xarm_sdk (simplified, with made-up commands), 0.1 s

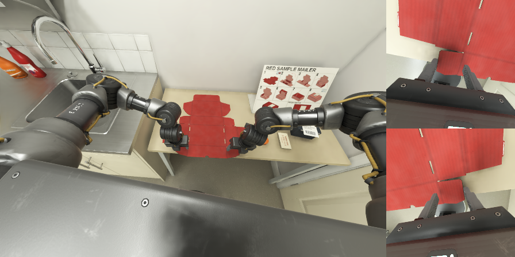R 441 -161 42, 11 12 -99, 13 -99 -10, 61. L 403 132 42, 14 -8 -99, 13 -99 10, 61. Base. Camera 119 13 697, 53 10 -84, 18 -98 0
right.set_servo_cartesian([440.6, -161.4, 41.7, -174.1, -7.0, 6.8])
right.set_gripper_position(474)
left.set_servo_cartesian([402.6, 132.4, 41.7, 174.2, -7.2, 8.1])
left.set_gripper_position(475)
base.move(0.0, 0.0, 0.0)

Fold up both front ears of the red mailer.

right.set_servo_cartesian([436.9, -144.8, 59.7, -170.4, -12.7, 5.1])
right.set_gripper_position(464)
left.set_servo_cartesian([403.5, 115.9, 59.2, 170.1, -12.9, 9.6])
left.set_gripper_position(464)
base.move(-0.1, 0.0, 0.0)
